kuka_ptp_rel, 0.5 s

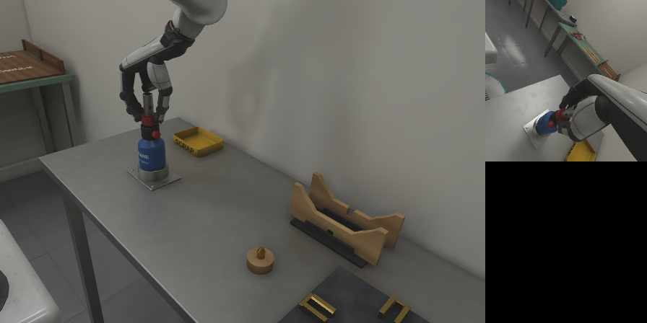R joints -9 20 94 7 95 -146, 534 200 175, 2 0 -100, -42 91 -1, 28, tips 21 41 177, 34 90 178, 9 91 178, -14 61 79, -31 60 72. Torso joints 516. Base. Camera 103 -529 525, 63 60 -50, 71 -70 5

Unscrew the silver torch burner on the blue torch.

PTP_REL {A1 -1.69, A2 4.30, A3 -6.26, A4 -8.79, A5 10.63, A6 -13.41}
GRIP(13.7)
